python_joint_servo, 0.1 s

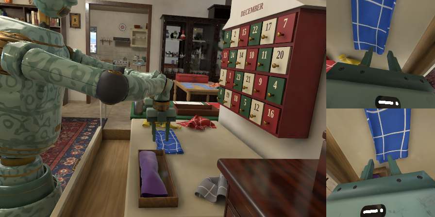R joints 91 20 -86 81 109 -105 4, 589 -85 803, 3 -1 -100, 100 1 3, 40. L joints 86 26 -78 86 107 -111 3, 589 127 806, 4 0 -100, -100 1 -4, 40. Torso joints 223. Base. Camera 481 -964 1118, 12 97 -21, 99 -11 6
right.servo_j([1.582, 0.345, -1.500, 1.411, 1.894, -1.838, 0.070])
right.gripper.move(0.040)
left.servo_j([1.493, 0.459, -1.358, 1.494, 1.869, -1.930, 0.045])
left.gripper.move(0.040)
torso.move(0.223)
base.move(0.000, 0.000, 0.000)

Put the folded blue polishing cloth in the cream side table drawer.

right.servo_j([1.575, 0.346, -1.500, 1.415, 1.877, -1.828, 0.069])
right.gripper.move(0.037)
left.servo_j([1.486, 0.458, -1.358, 1.489, 1.862, -1.925, 0.039])
left.gripper.move(0.037)
